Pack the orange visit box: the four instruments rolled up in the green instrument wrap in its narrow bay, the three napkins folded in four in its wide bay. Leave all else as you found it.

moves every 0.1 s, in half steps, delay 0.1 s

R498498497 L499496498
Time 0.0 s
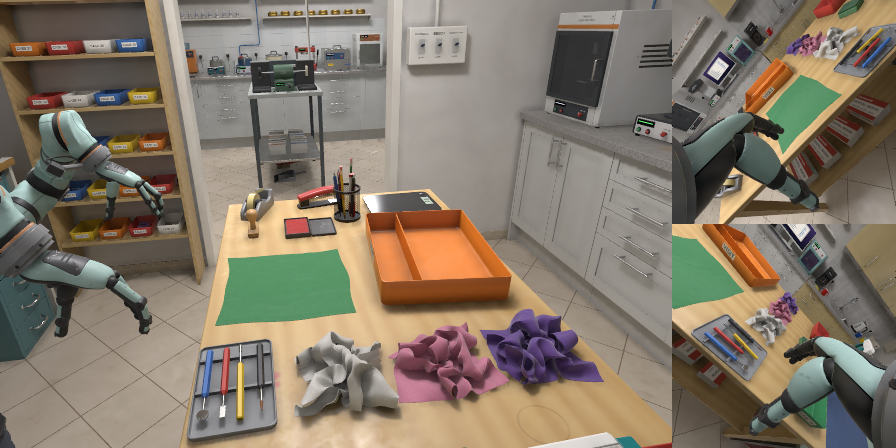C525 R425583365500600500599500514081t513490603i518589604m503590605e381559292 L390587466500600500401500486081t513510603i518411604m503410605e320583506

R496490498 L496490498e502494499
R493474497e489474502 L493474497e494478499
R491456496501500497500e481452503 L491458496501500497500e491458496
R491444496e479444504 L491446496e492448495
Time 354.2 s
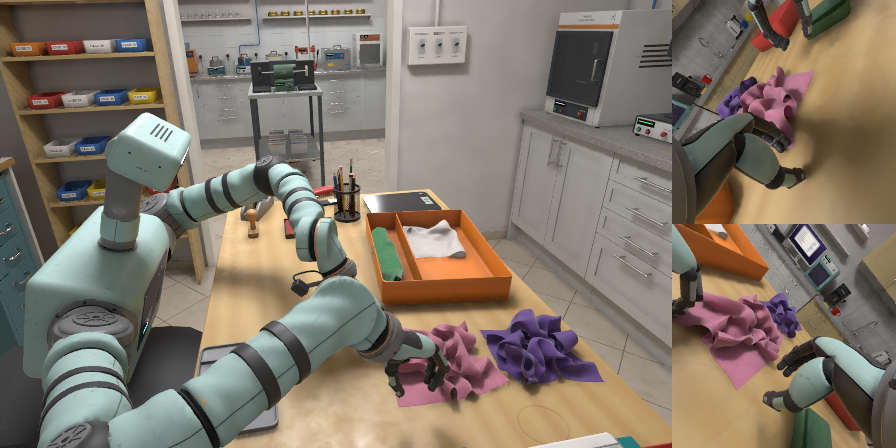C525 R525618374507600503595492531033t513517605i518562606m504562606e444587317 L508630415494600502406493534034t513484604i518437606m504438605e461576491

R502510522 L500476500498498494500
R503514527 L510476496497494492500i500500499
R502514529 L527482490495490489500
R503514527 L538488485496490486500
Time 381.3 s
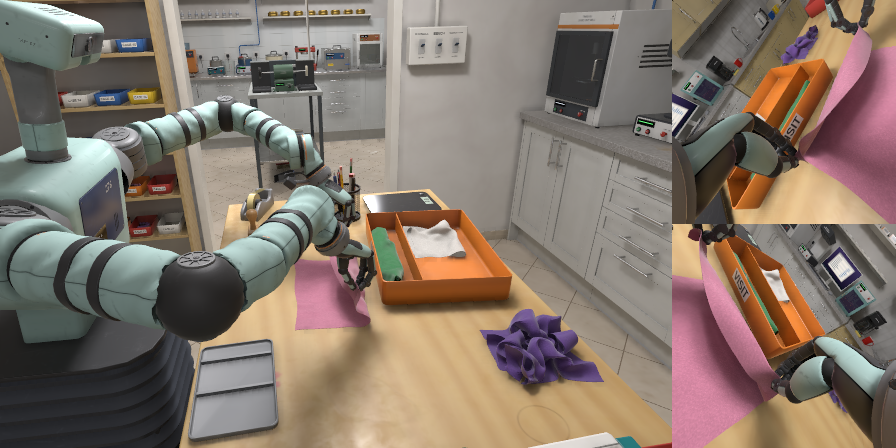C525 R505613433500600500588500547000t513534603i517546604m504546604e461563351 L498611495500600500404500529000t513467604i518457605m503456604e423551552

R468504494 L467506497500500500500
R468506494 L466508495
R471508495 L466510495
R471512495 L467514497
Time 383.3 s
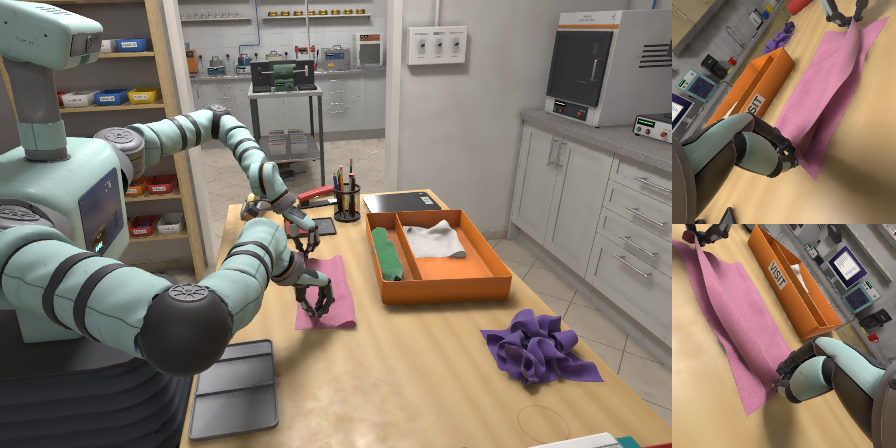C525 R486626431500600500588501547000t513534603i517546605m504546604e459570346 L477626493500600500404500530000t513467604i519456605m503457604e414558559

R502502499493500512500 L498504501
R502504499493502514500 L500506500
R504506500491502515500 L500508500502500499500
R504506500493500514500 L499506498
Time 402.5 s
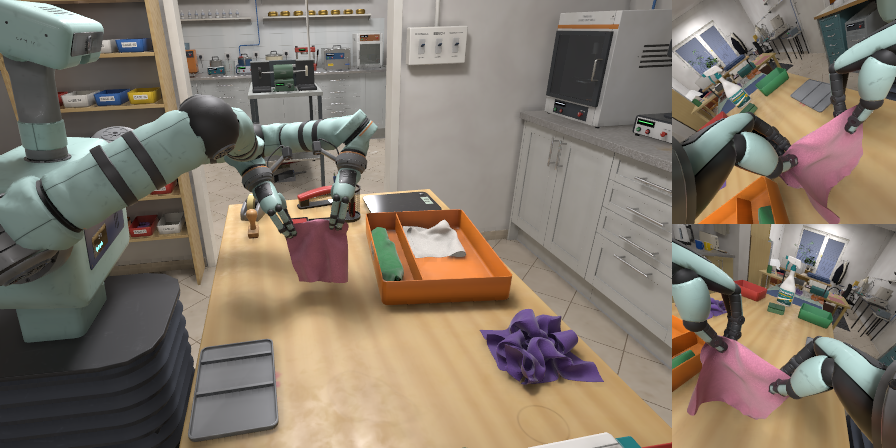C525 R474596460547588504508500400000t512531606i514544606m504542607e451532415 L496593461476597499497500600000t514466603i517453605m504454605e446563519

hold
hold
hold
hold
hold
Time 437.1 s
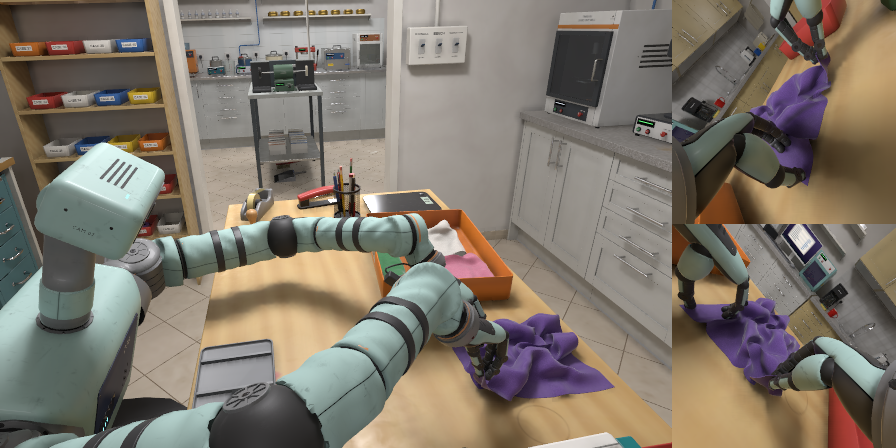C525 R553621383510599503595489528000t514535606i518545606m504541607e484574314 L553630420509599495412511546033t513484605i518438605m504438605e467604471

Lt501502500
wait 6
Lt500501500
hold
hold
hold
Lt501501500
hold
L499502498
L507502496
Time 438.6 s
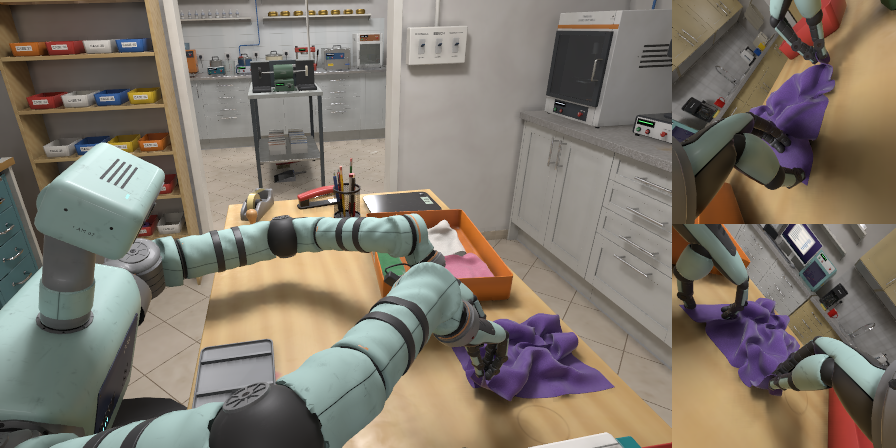C525 R553621384510599503595489528000t514535606i518545606m504541607e484574314 L553630420509599495412511546033t513484604i518438605m504438605e467604471

L512502492502500503500
L510504494506500510500
L504504495507500515500t500499500
L501504497
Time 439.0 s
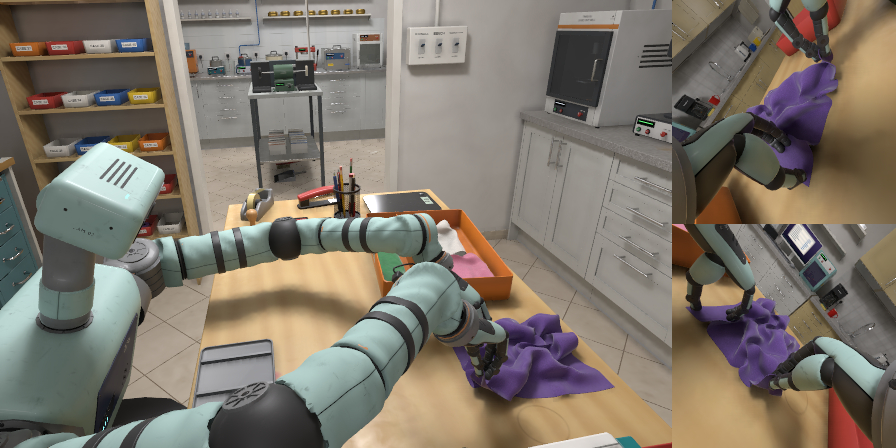C525 R553621384510599503595489528000t514535606i518545606m504541607e484574314 L555630419504600498411504546035t513486604i518438605m504438605e469603466

Lt500498500
L497500499502500499500t500497500
hold
Lt500497500
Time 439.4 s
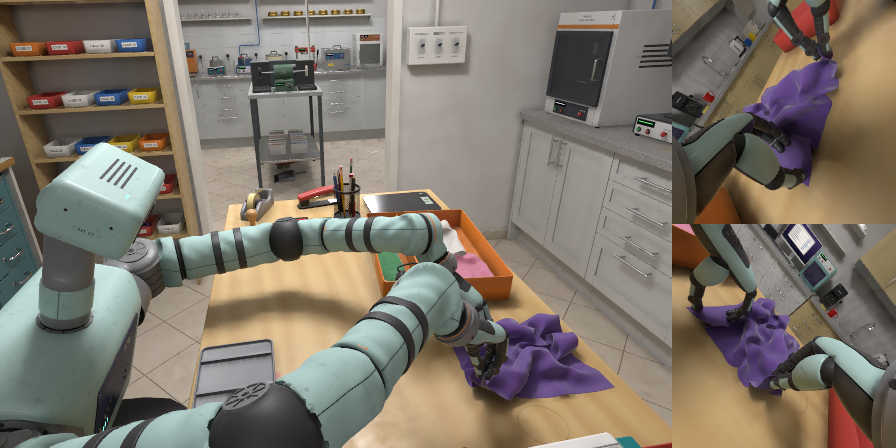C525 R553621384510599503595489528000t514535606i518545606m504541607e484574314 L555631419501600499411501546034t513485604i518438605m504438605e470602463

hold
Lt500496500i500503500m500504500
Lt500495500i500504500m500505500
Lt500495500i500504500m500505500
Lt500495500i500504500m500505500
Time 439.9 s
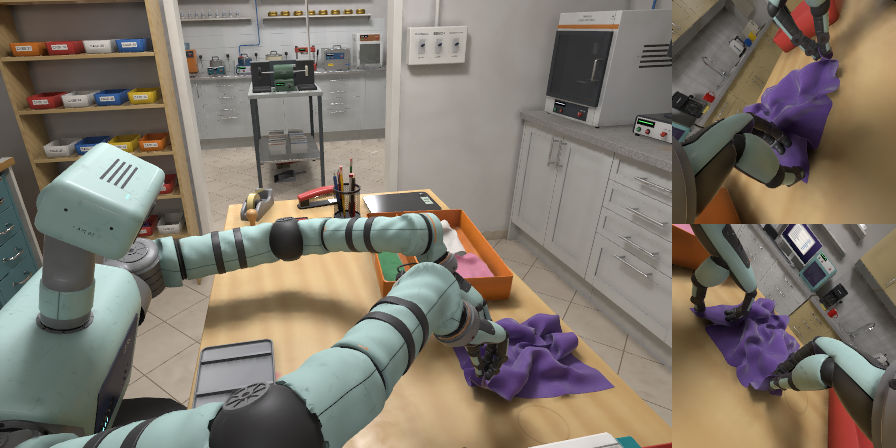C525 R553621384510599503595489528000t514535606i518545606m504541607e483574314 L555631419501600499411502546027t513481605i518441605m504442605e470602463

Lt500495500i500504500m500505500
Lt500495500i500504500
Lt500499500i499500500m500501500
Lt500495498i500503499m500502499
Lt501491498i500506499m500503499
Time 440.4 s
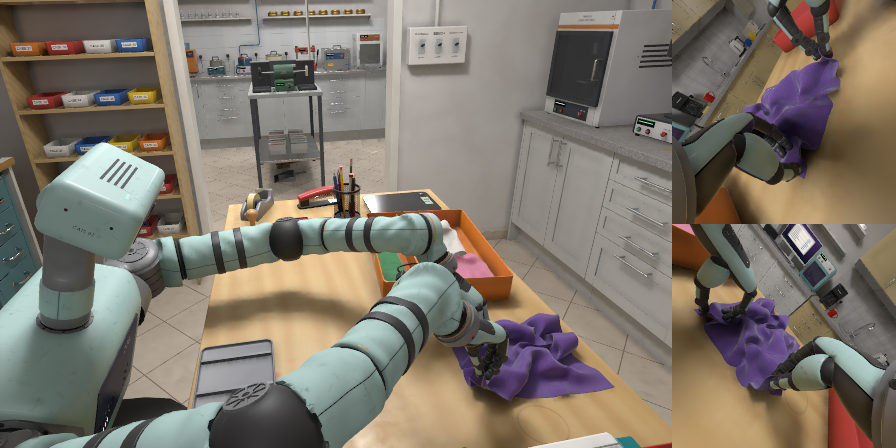C525 R553621383510599503595489528000t514535606i518545606m504541607e483574314 L555631419501600499411502546018t513477605i518446605m504447605e470602463

Lt501489497i500507498m500504498
Lm500503499
L496498500m500502500
Li500501500
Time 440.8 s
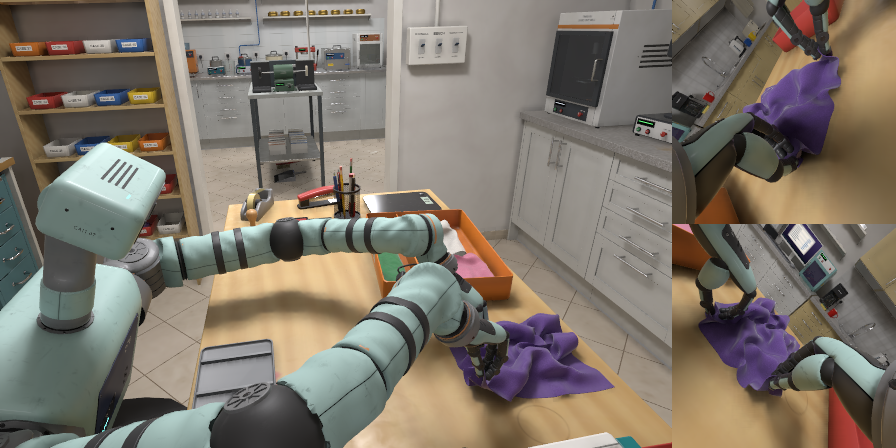C525 R553621384510599503595489528000t514535606i518546606m504541607e483574314 L556631419501600499411502546003t514467602i518452603m504451604e470602463

Lt500499500
R497498499 Lt500500501
Lt499502501i500499501
Lt499503501
L498498501t499503501i500498501m500500501
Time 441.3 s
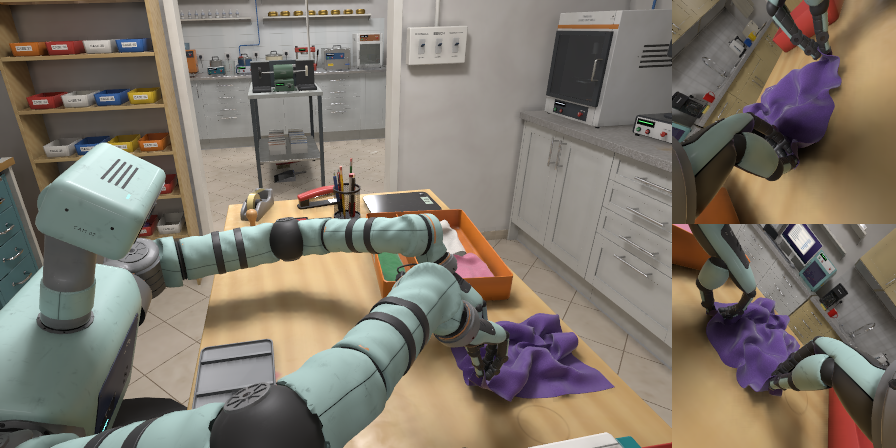C525 R553621383510599503595489528000t514535606i518546606m504541607e483574314 L555631419502600499411502546002t514466602i518452604m504451604e470602463

Lt500503501
Lt500503501
hold
hold
Lt500502501i500499501
hold
hold
hold
Lm500501500
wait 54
Lt500497499i500502499m500501499
Lt500493498i500505498m500503499
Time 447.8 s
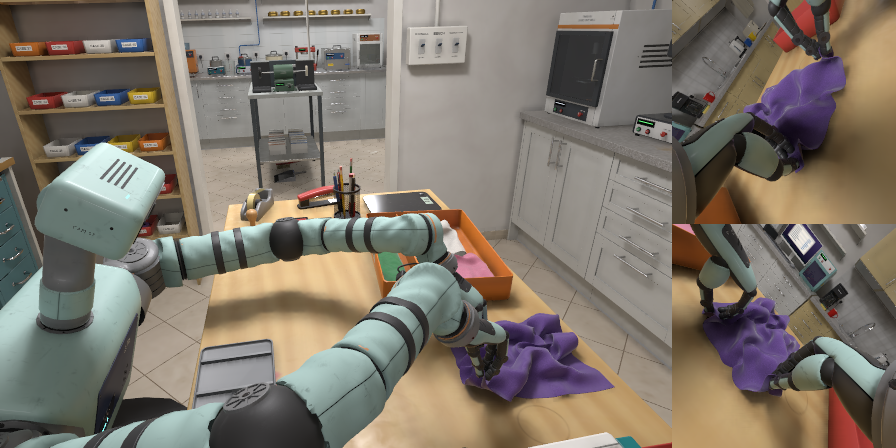C525 R553621383510599503595489528000t514535606i518546606m504541607e484574314 L556631419502600499411502546006t513470604i518451605m504452605e470602463

Lt501490497i500506498m500504499
hold
Li500504499
Lt501493498
Li499505499m500503499
Lt501492497i499505498
Lm500504499
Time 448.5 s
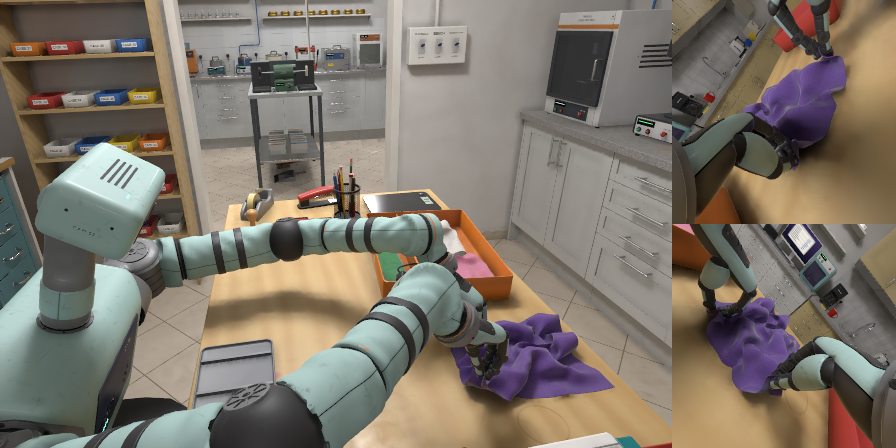C525 R553621383510599503595489528000t514535606i518546606m504541607e483574314 L556631419502600499411502546000t513466603i517454604m504454605e470602463

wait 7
L496498500
L496494500
L496490500
L496486500
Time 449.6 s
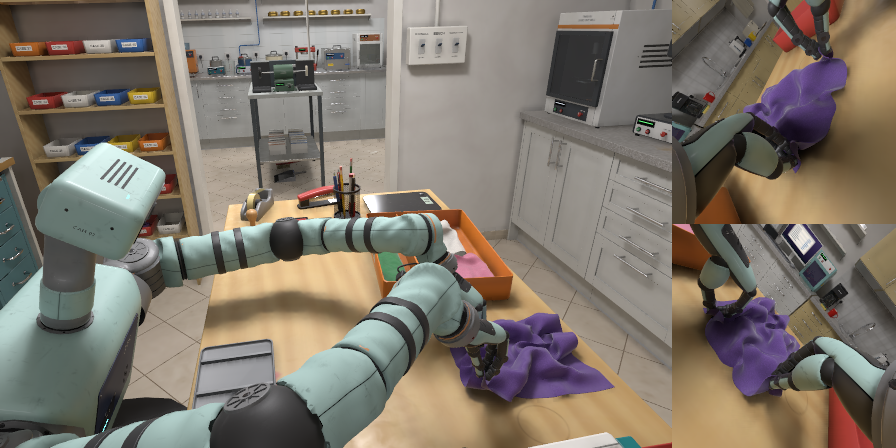C525 R553621384510599503595489528000t514535606i518546606m504541607e484574314 L556631419502600499411502546000t513466603i517454604m504455605e470602463

L494484502
L494484502
L496484500
L496484500
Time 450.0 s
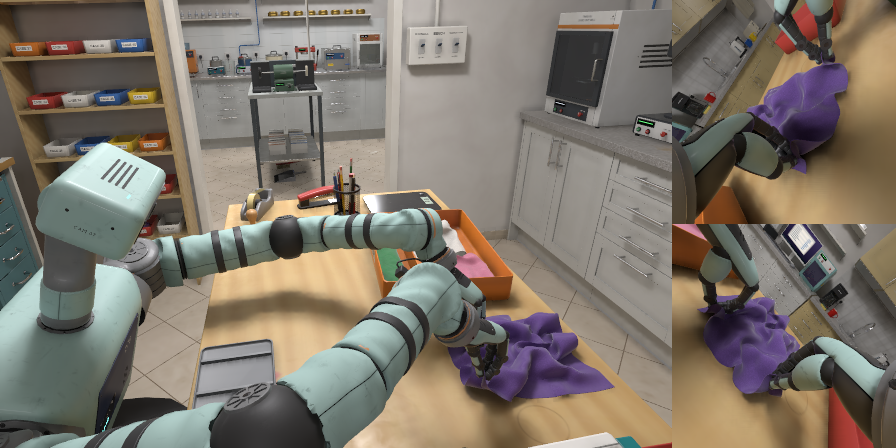C525 R553621384510599503595489528000t514535606i518546606m504541607e483574314 L555628419502600499411502546000t513466603i517454604m504456605e470601463

L494488499
L494490499
hold
hold
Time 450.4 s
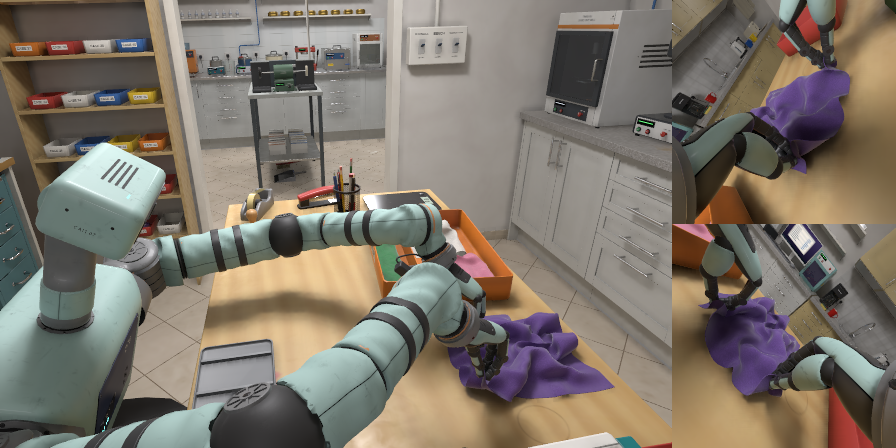C525 R553621383510599503595489528000t514535606i518546606m504541607e483574314 L555626419502600499411502546000t513466603i517454604m504456605e470600463

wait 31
R497496499 L496494500
R495488496504500502500 L492486503
R494480490509500504500 L486474504499498498500
R490472485516498506500 L478462507
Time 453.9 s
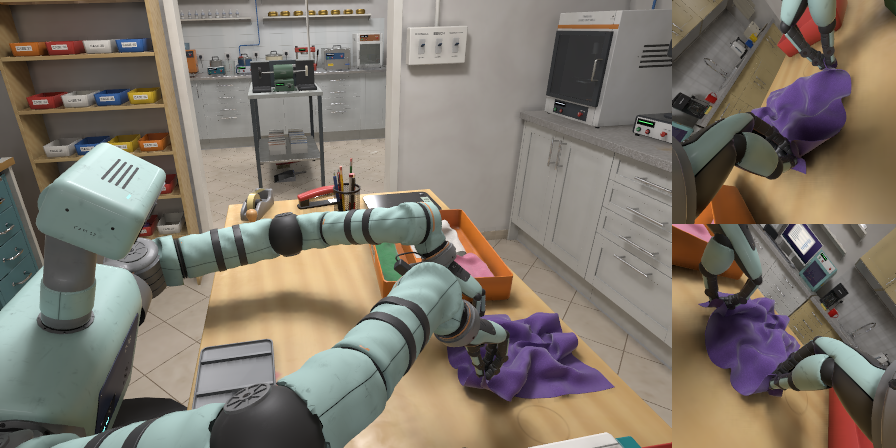C525 R553621383510599503595489528000t514535606i518546606m504541607e483573313 L555625420502600499411502546000t513466603i517454604m504456605e470599464

R485464481519498507500 L472454508499498498500
R480464480517498508500 L468454509499498498500
R474466481517498508500 L464456511499496498500
R472466482516498506500 L459460514
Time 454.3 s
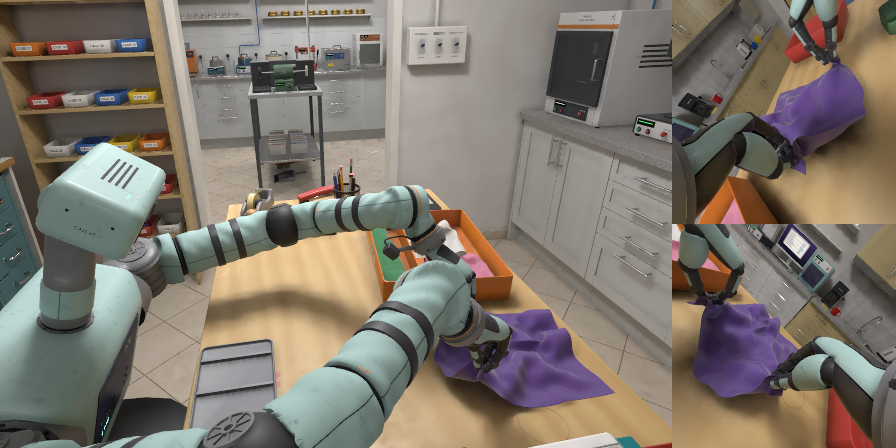C525 R550614380505599516596491528000t514535606i518546606m504541607e482573305 L549617421503600498410504544000t513466603i517454604m504456605e467596469

R469466482513500506500 L455462512499498498500
R464468480513500506500 L453464511
R459470481514498507500 L450466511498498501500
R459472484514498507500 L450470508498498501500
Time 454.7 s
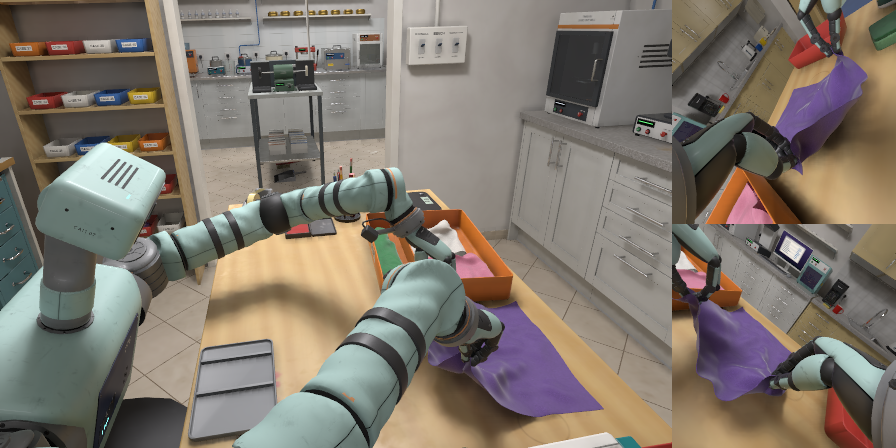C525 R545608377501597526596492527000t514535606i518546606m504542607e478572296 L542610424505600498410505542000t513466603i517454604m504456605e462592477

R459476484513498506500 L449474506500498500500
R458476482513496506500 L448476505500498500500e477480524
R454478484513496506500 L447476503501496502500
R451478484513496506500 L445476500
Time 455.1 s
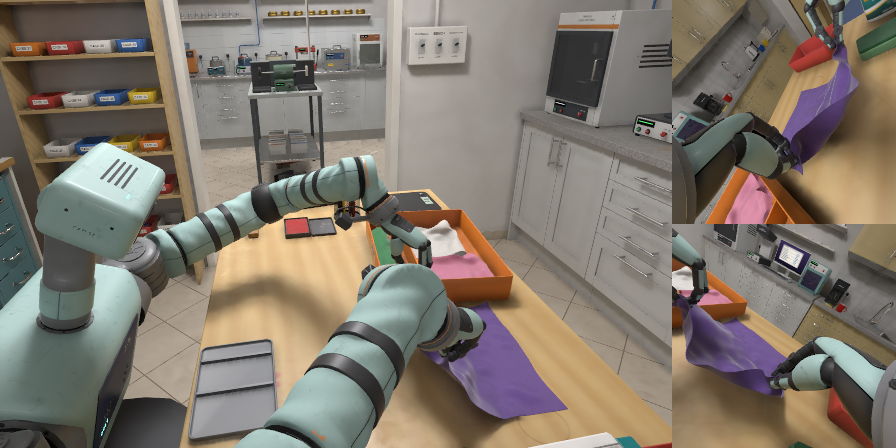C525 R535602373496593537596493528000t514535606i518546606m504542607e473572287 L530604426506600498409506541000t513466603i517454604m504456605e456588484

R451482484512496507500 L445480500499498503500
R451484486512496507500 L445482500498498501500
R449486487510496505500 L446484497
R449488487510498505500 L445488495
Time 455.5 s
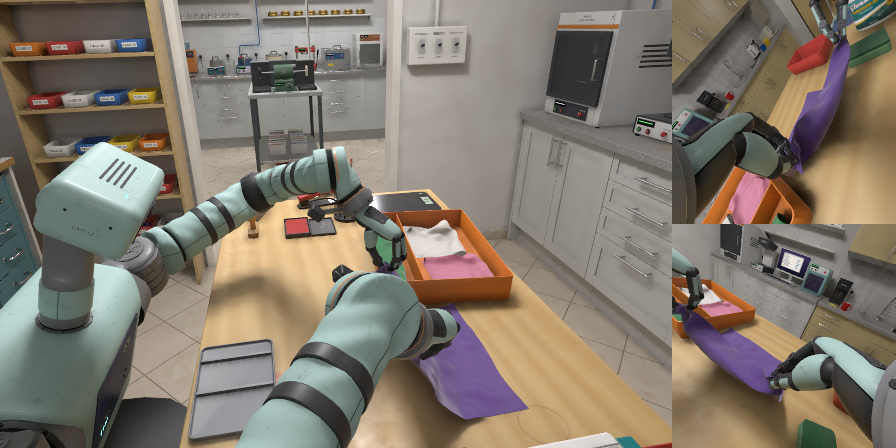C525 R524598370491589546595494530000t514536606i518546606m504542607e468573279 L518600426506600498408506538000t513466603i517454604m504456605e450584489

R448490488508498505500 L445490492501498502500
R449494490507498503500 L445492492
R449494490507498503500 L444492493
R449494490507498503500 L444494493
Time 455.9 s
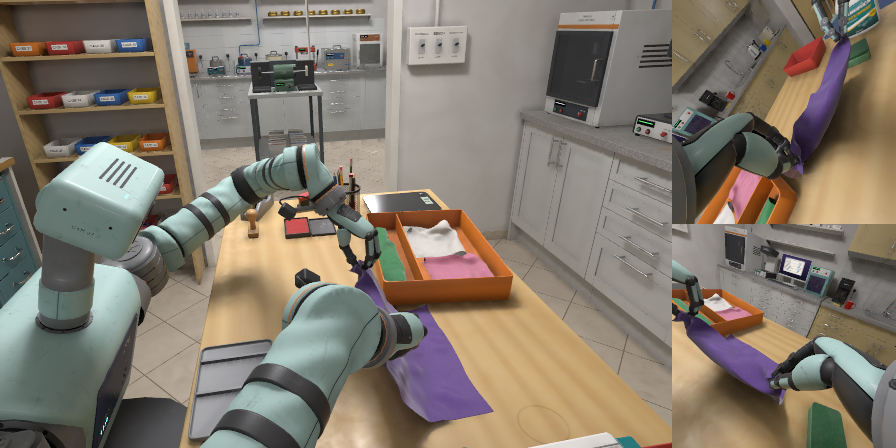C525 R513597367489585551595494531000t514536606i518546606m504542607e462574272 L506598424506600498407506537000t513466603i517454604m504456605e445581493

R450494492507500503500 L445494492
R458496494505500504500 L455494493
R469498496 L469496496
R483498499501498502500 L485498498
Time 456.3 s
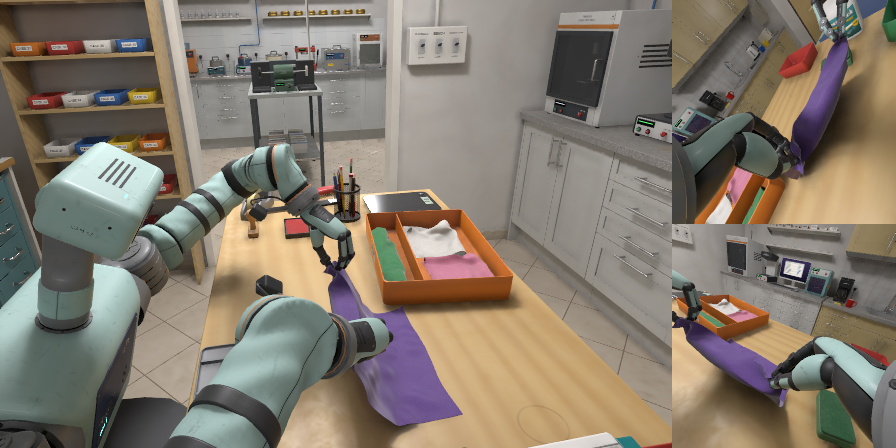C525 R503596366487582555595494531000t514536606i518546606m504542607e457575267 L495597423506600498407506537000t513466603i517454604m504456605e440579496

hold
hold
hold
L496496500
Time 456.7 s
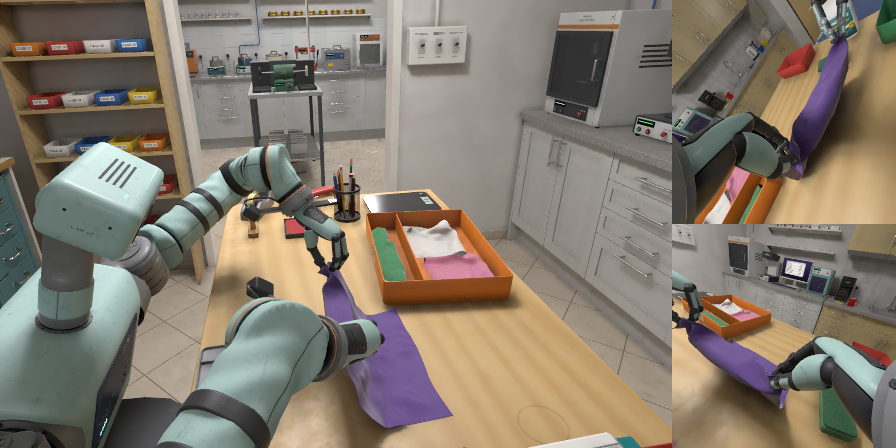C525 R501596366486582556595495531000t514536606i518546606m504542607e456575266 L494597422505600498407505537000t513466603i517454604m504456605e439578496

hold
hold
hold
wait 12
R497490499 L497490499
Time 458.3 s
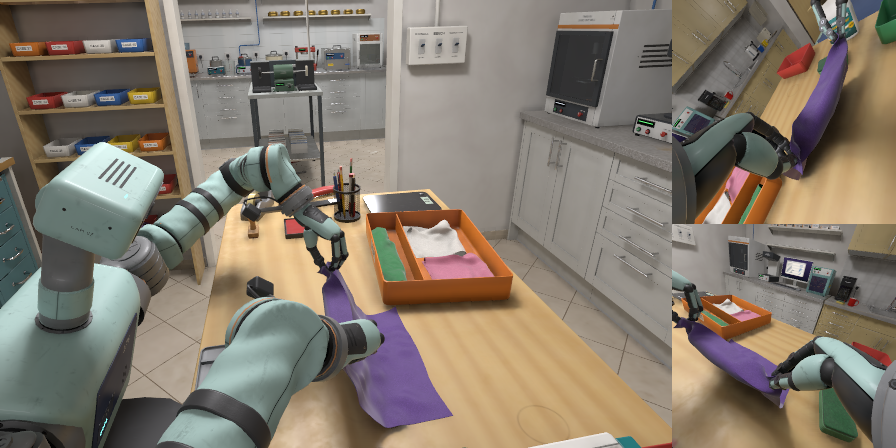C525 R501596366486582556595495531000t514536606i518546606m504542607e456575266 L493597423505600498407505538000t513466603i517454604m504456605e439578496

R494476499501500497500e501490502 L494476499499500498500e496484498
R493462500e501478502 L493462500e489466498
R492452498e499466503 L492452498e485450495
R493446500e499462506 L492446498e486446493
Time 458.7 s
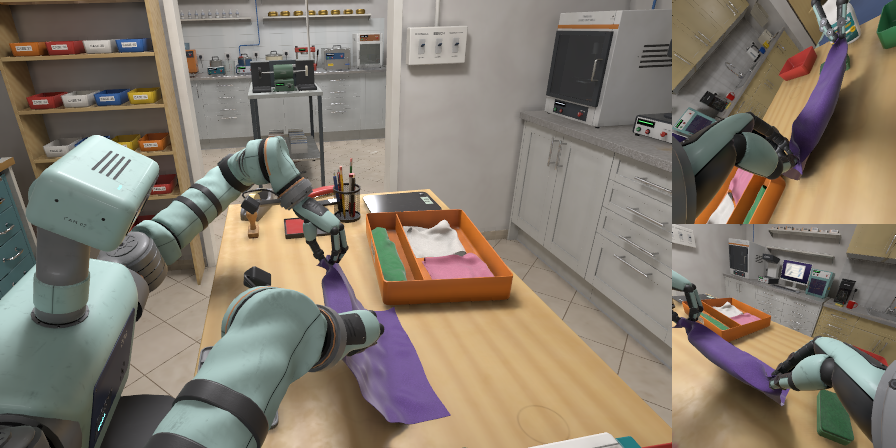C525 R501591366487582556595494531000t514536606i518546606m504542607e455572266 L493593423506600498407506537000t513466603i517454604m504456605e438574496

R497446499e503466508 L497446499e490452492
R500452500e502468506 L501452502e490456492
R501456502e499466506 L501456502e490458495
R500462500e499468506 L498462501501500497500e491462494
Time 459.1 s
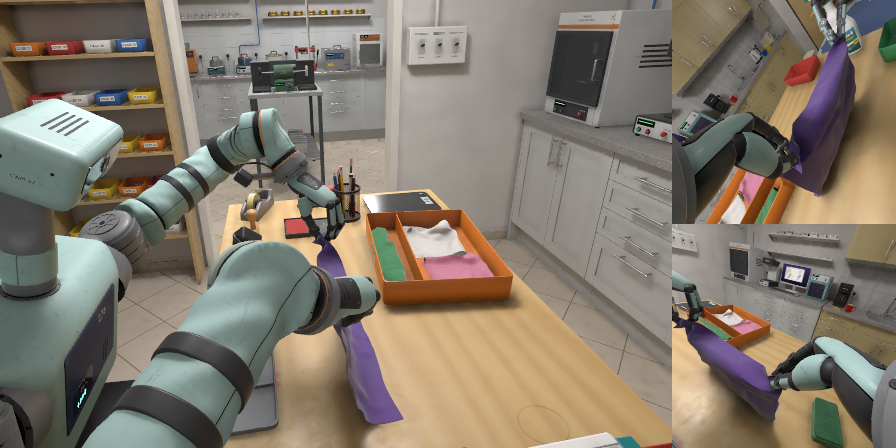C525 R500581365487582556595494531000t514536606i518546606m504542607e454564267 L492582422506600498408506538000t513466603i517454604m504456605e434562494

R497462499e498468504 L497460499e491462494
R497462499e498468504 L497462499e493462493
R498458501e499466506 L498460501500500500500e493462493
R498462501e499468506 L498462501e494464494
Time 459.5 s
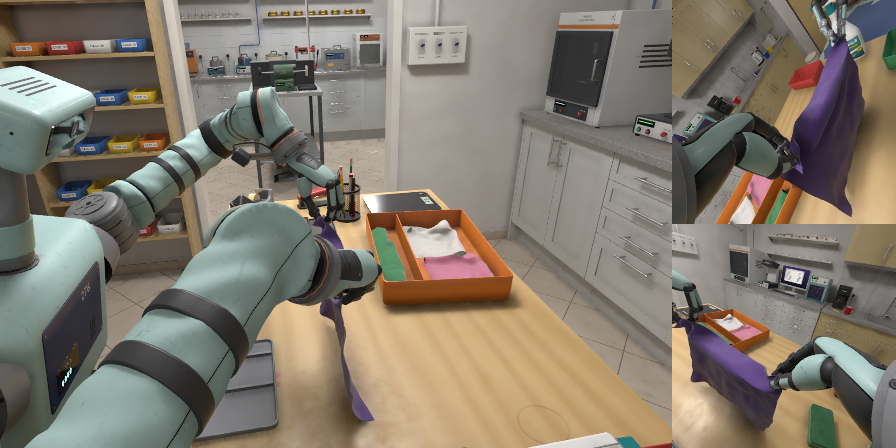C525 R500572365487582556595494531000t514536606i518546606m504542607e453557268 L492573422507600498408507538000t513466603i517454604m504456605e432553493

R500462500e499466506 L500460500e493460493
R500460500e499466506 L500458500500500500500e493458493
R500460500e500468507 L500460500e496460493
R500464500e500468507 L500466500e496462493
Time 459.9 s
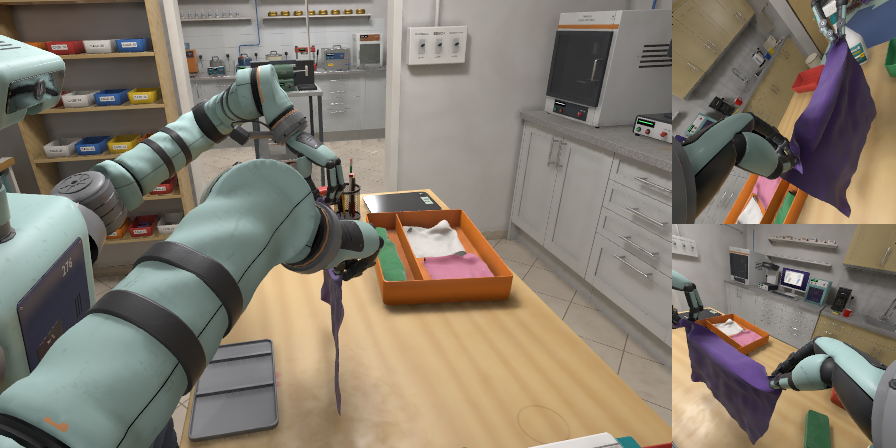C525 R501563365487582556595494532000t514536606i518546606m504542607e452549269 L493564422506600498408506538000t513466603i517454604m504456605e430544492

R500476500e500476504 L501476502e497470495
R501490502e502492503 L501490502498500501500
R501498502500502500500e506504506
hold
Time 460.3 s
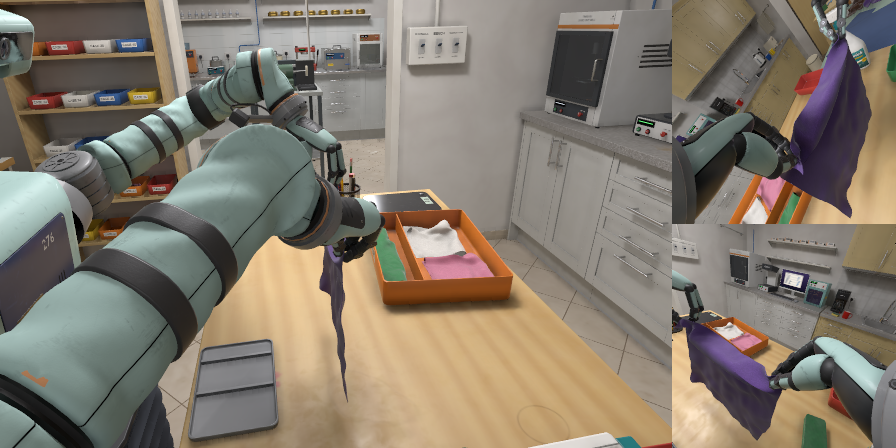C525 R501558365487582556595494532000t514536606i518546606m504542607e452544269 L493559422506600498408506538000t513466603i517454604m504456605e429538491

R500492500500500500500
hold
hold
R493494500500500500500
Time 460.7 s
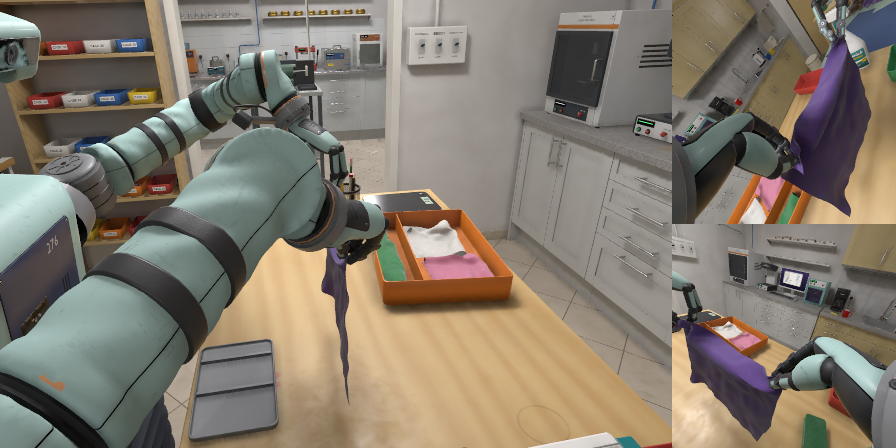C525 R502559366487582556595494531000t514536606i518546606m504542607e452544270 L494560422505600497408506538000t513465603i517454604m504456605e429538491

hold
hold
hold
hold
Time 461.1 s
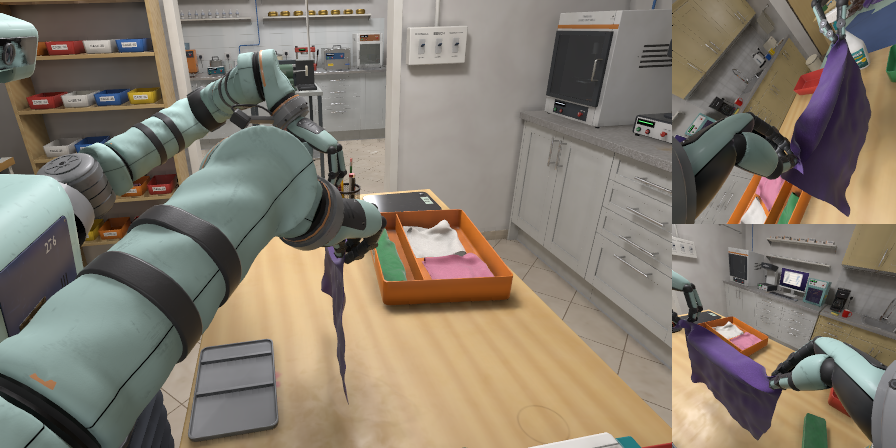C525 R501559366487582556595495531000t514536606i518546606m504542607e452544270 L493560422505600497408506538000t513465603i517454604m504456605e429538491

hold
hold
R497496499
hold
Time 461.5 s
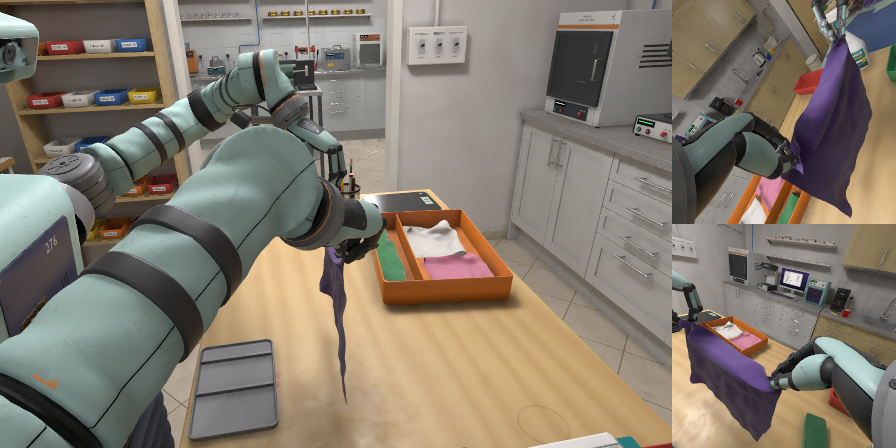C525 R501559366486582556595495531000t514536606i518546606m504542607e452544270 L493560422505600497408506538000t513465603i517454604m504456605e429538491

hold
hold
hold
hold
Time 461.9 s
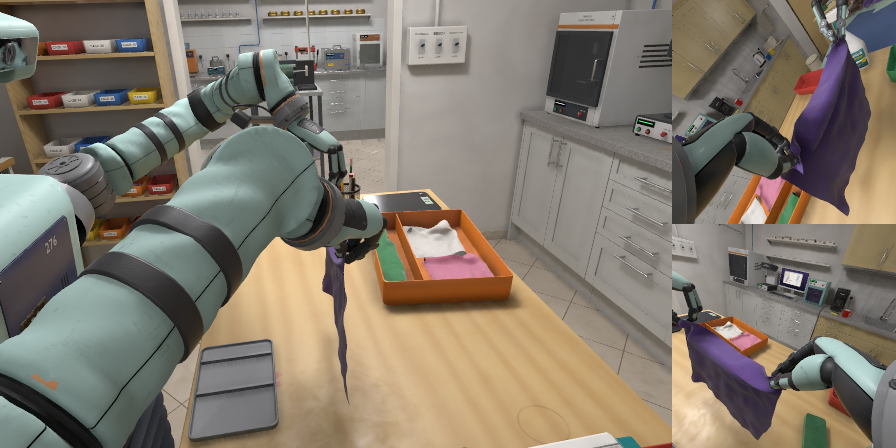C525 R501559366487582556595495531000t514536606i518546606m504542607e452544270 L493560422505600497408506538000t513465603i517454604m504456605e429538491

hold
hold
B500502500
B500511500
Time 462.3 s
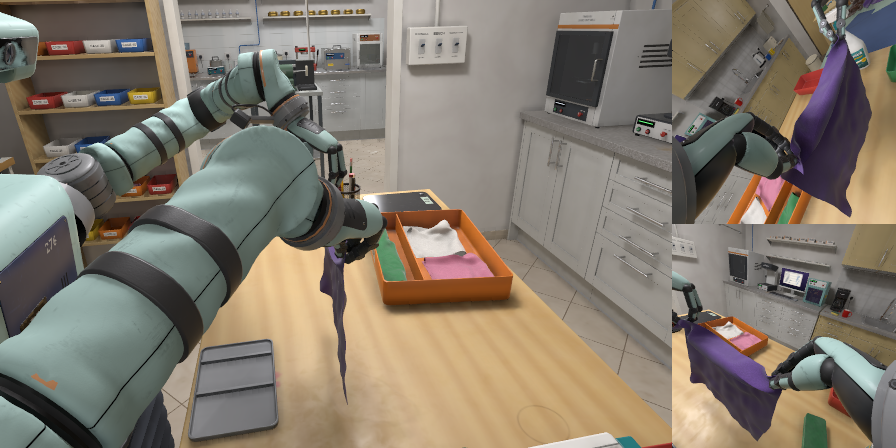C525 R501559366487582556595495531000t514536606i518546606m504542607e452544270 L493560422505600497408506538000t513465603i517454604m504456605e429538491

B500524500
L496498512500500500500 B500536499
B500547499
B500555500
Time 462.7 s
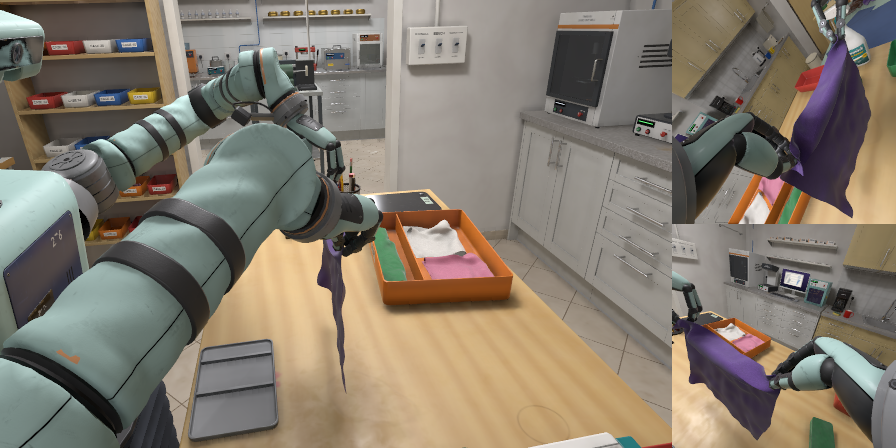C525 R500559373487582556595494531000t514536606i518546606m504542607e451544279 L492560430505600498408505538000t513465603i517454604m504456605e427538501

B500560500
B500561500
B500560499
B500556499
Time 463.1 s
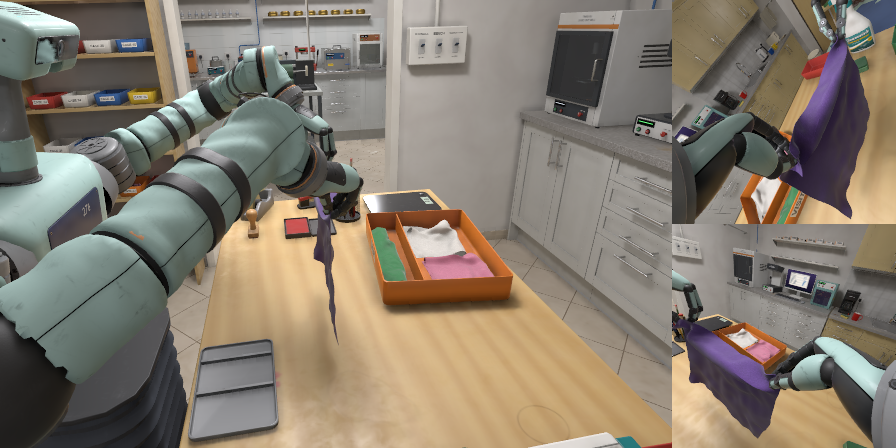C525 R496558401487582556595495531000t514536606i518546606m504542607e447544304 L489560457505600498408506538000t513465603i517454604m504456605e424538526

B500549500
B500539500
B500527500
B500514500
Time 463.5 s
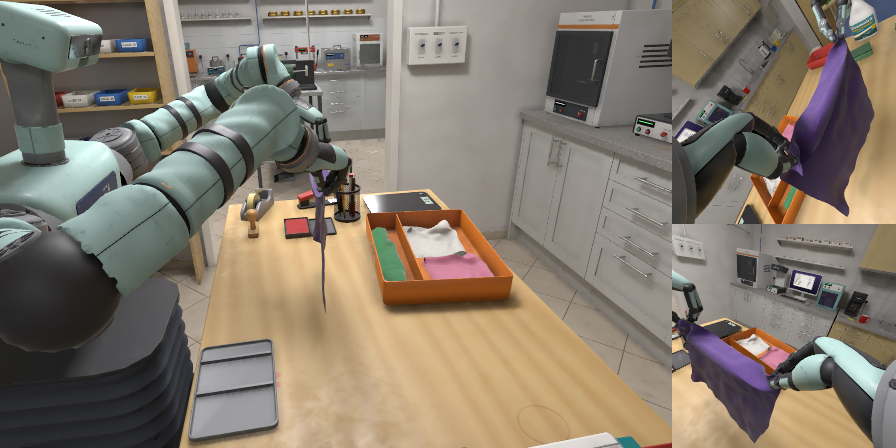C525 R493558423487582555595495531000t514536606i518546606m504542607e444544325 L486560479505600497408506538000t513465603i517454604m504456605e422538547

hold
hold
hold
hold
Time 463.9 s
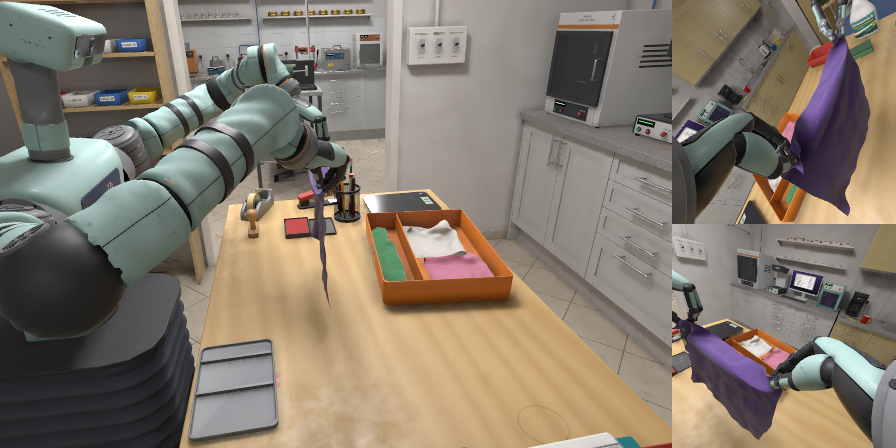C525 R493559424487582556595494531000t514536606i518546606m504542607e443544328 L485560481505600498408505538000t513465603i517454604m504456605e422538550

hold
hold
hold
hold
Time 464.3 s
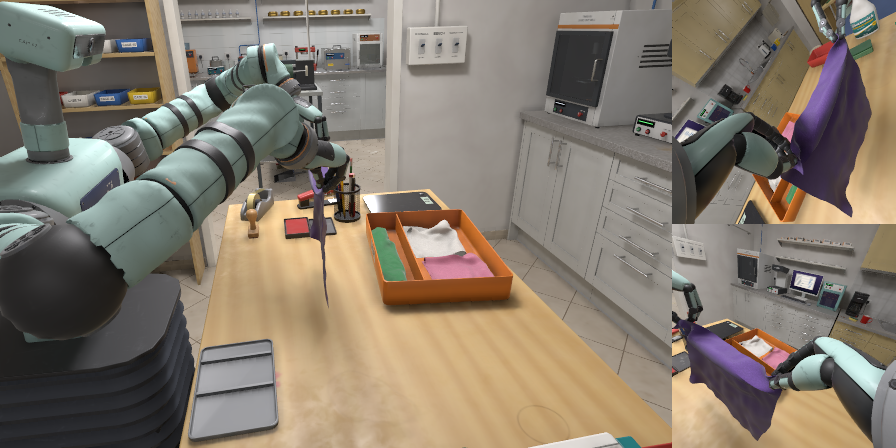C525 R493558425487582556595495531000t514536606i518546606m504542607e444544329 L485560482505600498408506538000t513465603i517454604m504456605e421538550

hold
hold
hold
hold
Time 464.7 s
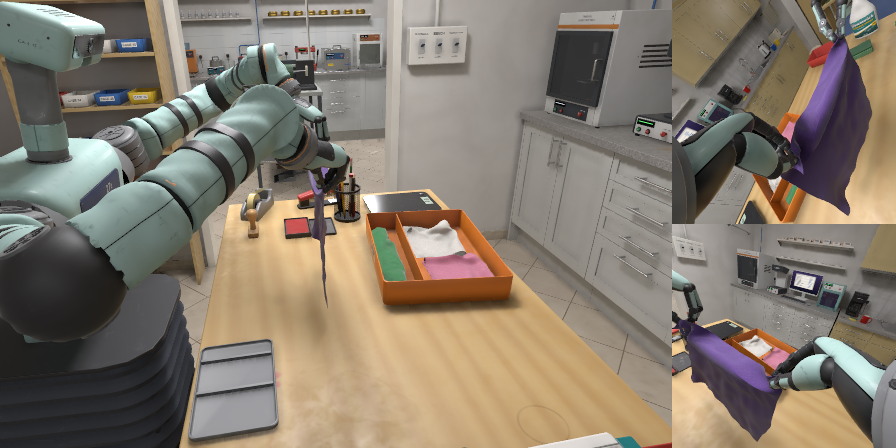C525 R493558424487582556595495531000t514536606i518546606m504542607e444544329 L485560481505600498408505538000t513465603i517454604m504456605e421538550

hold
hold
hold
hold
